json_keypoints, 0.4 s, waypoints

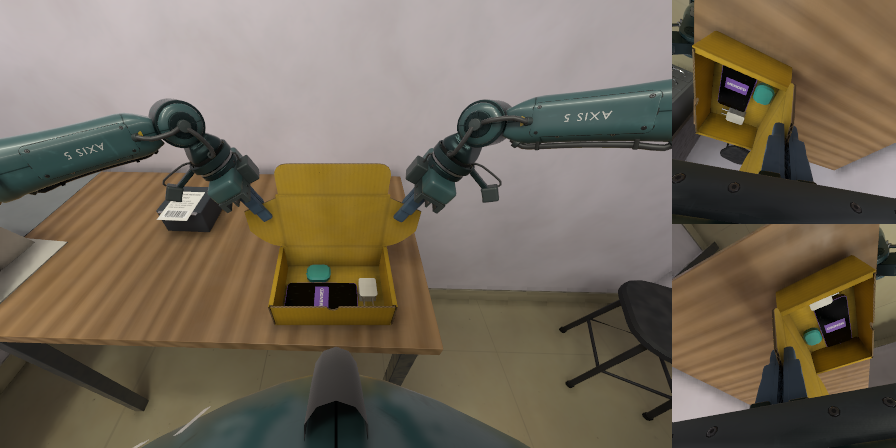R 507 -128 179, 9 41 -91, -97 22 0, 2. L 507 140 180, 9 -41 -91, 97 22 0, 2. Base. Head 0 44. Camera 111 0 532, 72 0 -69, 0 -100 0
{"right": {"points": [495.5, -177.4, 287.3, 517.7, -130.6, 178.6, 496.0, -125.6, 178.6]}, "left": {"points": [495.4, 189.6, 288.5, 517.6, 142.5, 179.8, 495.9, 137.5, 179.8]}, "base": [0.0, 0.0, 0.000], "head": [0.000, 0.768]}

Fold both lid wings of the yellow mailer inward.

{"right": {"points": [462.4, -160.0, 287.4, 502.5, -127.9, 178.5, 487.3, -114.9, 178.6]}, "left": {"points": [462.2, 172.1, 288.6, 502.9, 140.2, 179.8, 487.4, 126.8, 179.9]}, "base": [0.0, 0.1, 0.000]}
